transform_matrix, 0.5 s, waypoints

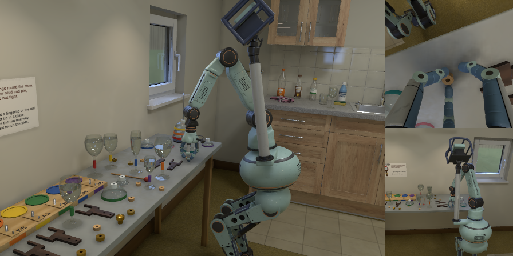R 287 196 16, -1 0 -100, 76 66 -1, 37, tips 0 -8 146, 25 14 147, -37 21 147. Base. Camera -322 1780 611, 34 -91 -24, -93 -36 4
matrix: -0.655 0.755 -0.006 0.287 0.756 0.655 -0.002 0.196 0.002 -0.006 -1.000 0.016; gripper: 0.037; thumb: 0.000 -0.008 0.146; index: 0.025 0.014 0.147; middle: -0.037 0.021 0.147
base: 0.000 0.000 0.000

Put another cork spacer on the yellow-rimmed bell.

matrix: -0.655 0.755 -0.005 0.287 0.755 0.655 -0.002 0.196 0.002 -0.005 -1.000 0.016; gripper: 0.031; thumb: 0.000 -0.009 0.146; middle: -0.028 0.016 0.147
